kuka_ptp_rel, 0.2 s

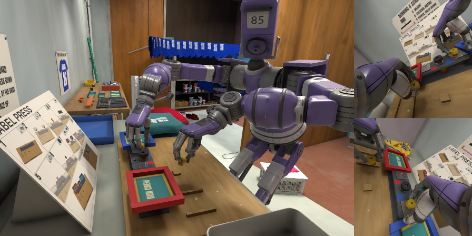R joints 129 24 -103 75 86 -46 21, 661 -24 97, -1 0 -100, 82 57 0, 42, tips 15 6 124, 23 64 125, 6 62 125, -10 40 66. L joints 117 52 -94 119 26 -67 83, 598 149 106, 35 -3 -94, -94 -1 -35, 17, tips 15 -30 124, 23 -63 125, 6 -62 125, -10 -43 56. Torso joints 323. Base. Camera 916 589 390, -53 -80 -29, -84 54 3

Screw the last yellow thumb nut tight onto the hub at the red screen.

R: GRIP(28.3)
R: SET_thumb({thumb_x 1.4, thumb_y 15.4, thumb_z 0.0})
R: SET_index({index_x -0.8, index_y -2.6, index_z -0.7})
R: SET_middle({middle_x 0.0, middle_y -2.3, middle_z -1.5})
R: SET_ring({ring_x 0.0, ring_y 0.0, ring_z -1.1})
L: GRIP(2.8)
